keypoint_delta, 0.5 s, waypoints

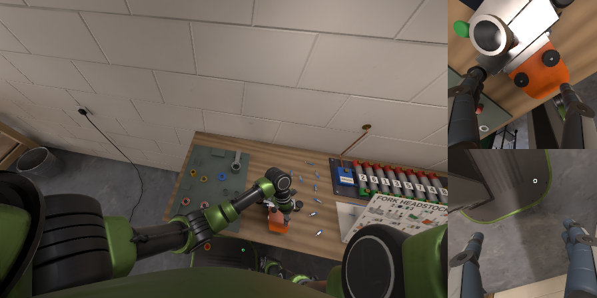R 204 1189 -86, 3 100 8, 37 -9 92, 126, tips 0 -75 146, 12 74 147, -12 74 147. L 236 814 182, -1 100 0, 54 0 -84, 126, tips 0 73 146, 12 -72 147, -12 -73 147. Base. Camera 1726, 0 84 54, 100 0 0

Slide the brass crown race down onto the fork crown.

R500500500t500500500 L458490520510499530498501470t500487499i500512499m500514499
